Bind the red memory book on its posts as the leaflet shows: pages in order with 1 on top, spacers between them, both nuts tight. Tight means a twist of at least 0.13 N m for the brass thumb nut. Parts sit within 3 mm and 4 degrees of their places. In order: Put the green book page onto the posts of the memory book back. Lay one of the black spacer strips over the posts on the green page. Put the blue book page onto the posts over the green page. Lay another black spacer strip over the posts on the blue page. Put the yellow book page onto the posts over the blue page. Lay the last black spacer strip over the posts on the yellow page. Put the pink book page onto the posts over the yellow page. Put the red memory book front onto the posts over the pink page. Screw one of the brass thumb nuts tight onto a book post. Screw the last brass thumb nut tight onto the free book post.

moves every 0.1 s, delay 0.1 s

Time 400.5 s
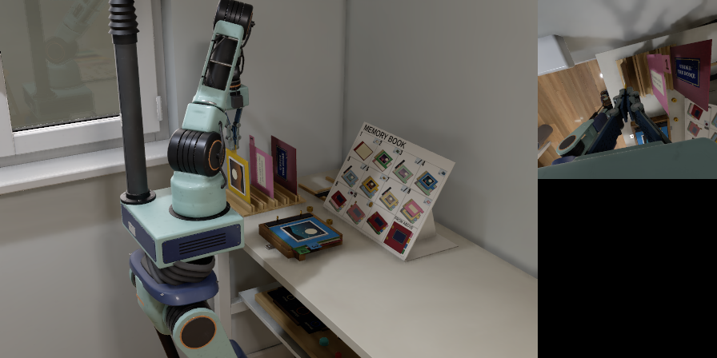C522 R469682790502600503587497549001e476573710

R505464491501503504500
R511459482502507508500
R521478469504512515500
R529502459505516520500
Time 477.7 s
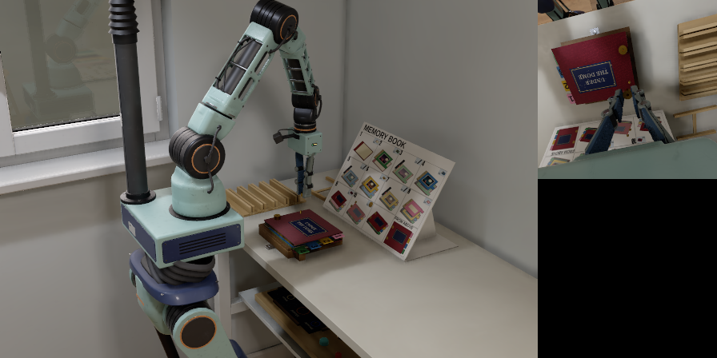C522 R523702743499600500448500585019e502570685

R493500497500472501500e501499496
R496507499500481501500e503502501
R498512500500491500500e506505504
R499509500500497500500
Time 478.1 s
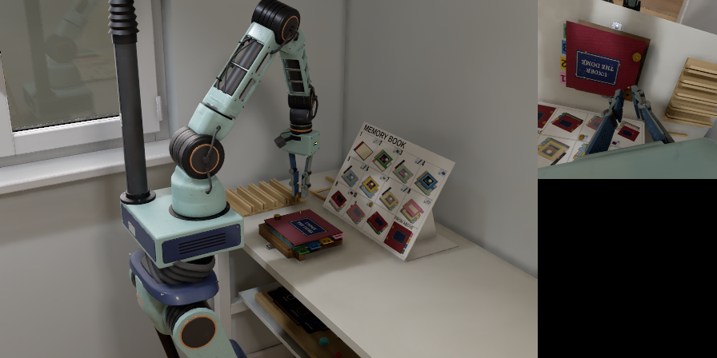C522 R520702742499600500417499555019e503570683

hold
hold
R501508501
R502516503
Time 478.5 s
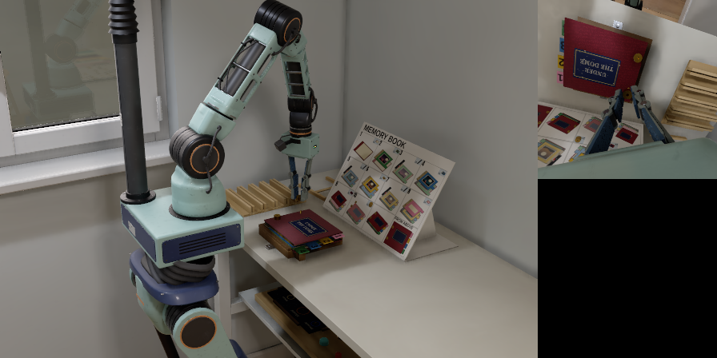C522 R520705742499600500415499553019e504571684

R502518504
R501516503
R500514502
R501511501
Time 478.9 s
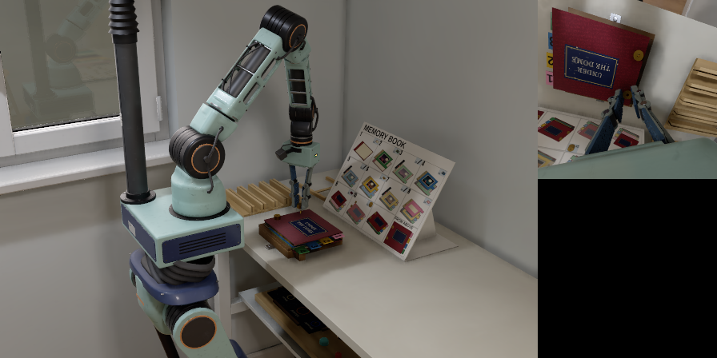C522 R520713744499600500415499553019e507575688

R501509500
R500507500
hold
R501506500500500500500
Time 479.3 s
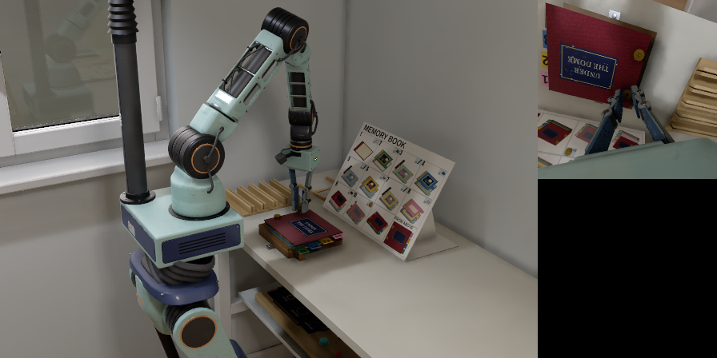C522 R520715744500600500415500553019e508577690

hold
hold
R499500500500524500500
R499500500500548500500
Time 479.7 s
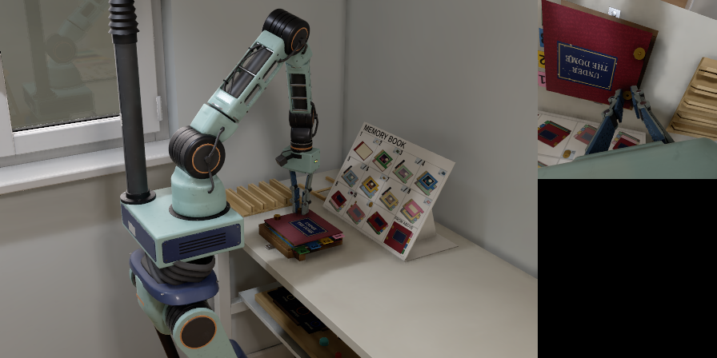C522 R521716744500600500418499557018e509578690

R499500500500557499500
R499500500499557499500
R499500500499557500500
R499500500499557500500e481497515
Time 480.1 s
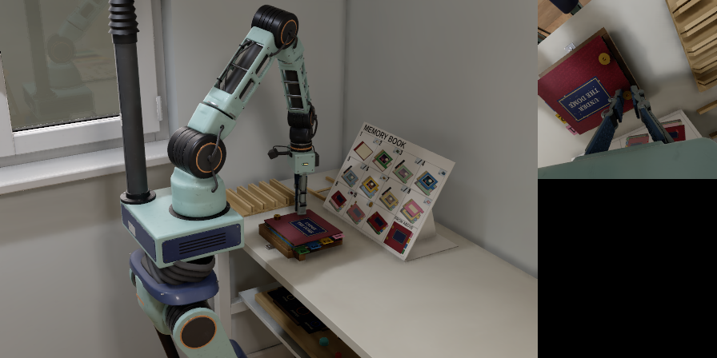C522 R521716744500600501489499599018e502575695

R499500500499558500500
R499500501499557500500
R499500501499557500500
R499500501499557500500
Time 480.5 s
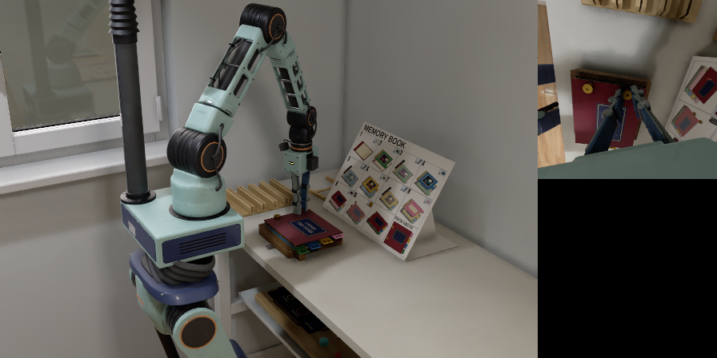C522 R521716744500600501570499571018e495574701

R499500500499557500500
R499500500499557500500
R499500500499556500500e481503515
R499500500499557501500
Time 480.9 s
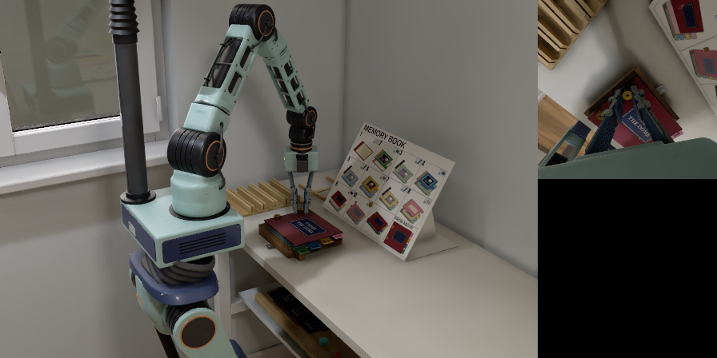C522 R521716744500600501600500492018e488574706

R499500500499557501500
R499500500499556500500
R499500500499557500500
R499500499499558500500
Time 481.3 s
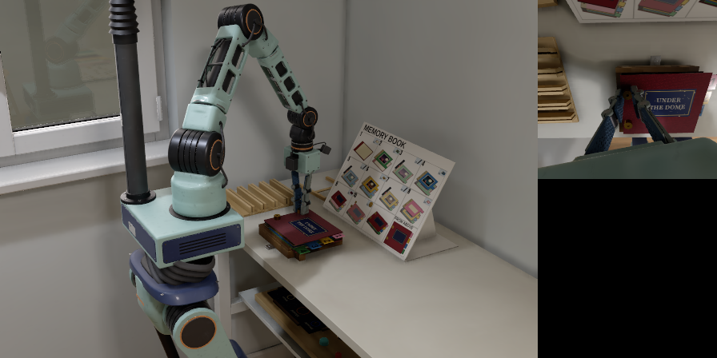C522 R521716744500600501558501419018e481576712

R499500499499557500500e480507515
R499500499499554500500
R499500500499541500500
R499500500499526500500
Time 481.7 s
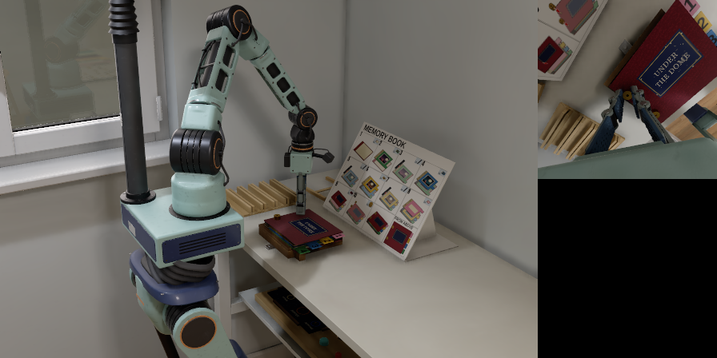C522 R521717744500600501479501402018e473578717

R499500500499519500500
R499500500499519500500
R499500500499519500500
R499500500500521500500
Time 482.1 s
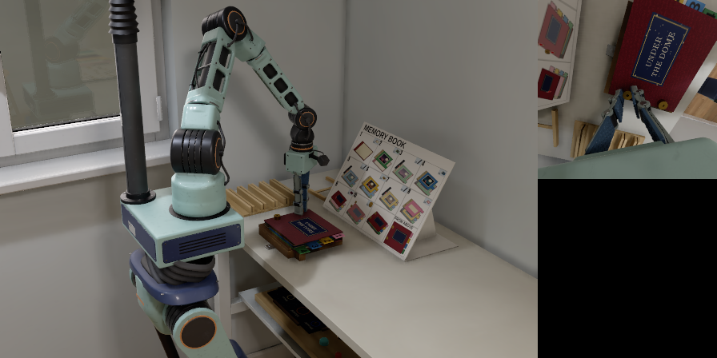C522 R521717744500600500449500414018e470580720

R499500499500534500500
R499500499499549500500e483511512
R498500499499555500500
R498500500499557500500
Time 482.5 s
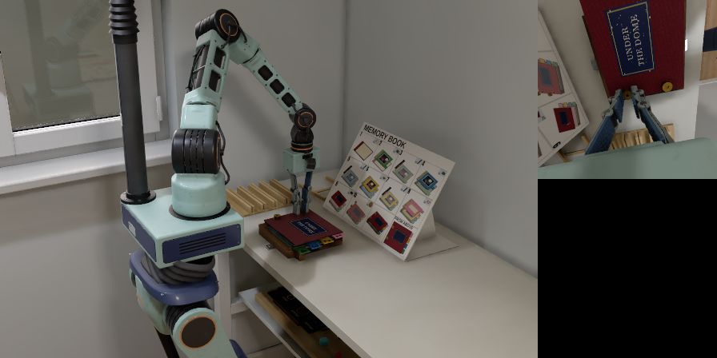C522 R521717744500600501410500457018e465582723

R498500500499557500500
R498500500499557500500e481516513
R498500500499557500500
R498500500499557500500
